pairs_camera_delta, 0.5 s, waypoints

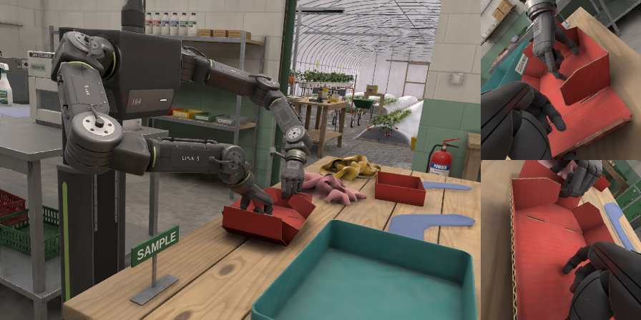R 36 161 996, -7 97 22, 89 -4 45, 43, tips 12 1 100, 13 77 101, 5 37 62, -8 34 55, -18 33 50. L 129 115 1134, -11 99 8, 21 -6 98, 19, tips 12 -9 91, 16 -45 92, 5 -36 63, -8 -34 56, -18 -33 50. Base. Camera 394, 8 -97 -23

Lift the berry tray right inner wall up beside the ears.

R: position x=-1 y=+11 z=+2 rotation rx=+0.4 ry=-0.2 rz=-0.1 grip=-1 thumb thumb_x=-2 thumb_y=+2 thumb_z=+0 index index_x=+0 index_y=-1 index_z=+0 middle middle_x=+0 middle_y=+0 middle_z=+0 ring ring_x=+0 ring_y=+0 ring_z=-1 little little_x=+0 little_y=+0 little_z=+0 | L: position x=-3 y=-25 z=-20 rotation rx=+11.0 ry=+1.5 rz=-2.3 grip=-19 thumb thumb_x=+4 thumb_y=-31 thumb_z=-8 index index_x=+5 index_y=+20 index_z=-16 middle middle_x=+0 middle_y=+0 middle_z=-5 ring ring_x=+0 ring_y=+0 ring_z=-3 little little_x=+1 little_y=+0 little_z=-3 | base forward=+0 left=+0 turn_left=+0.0
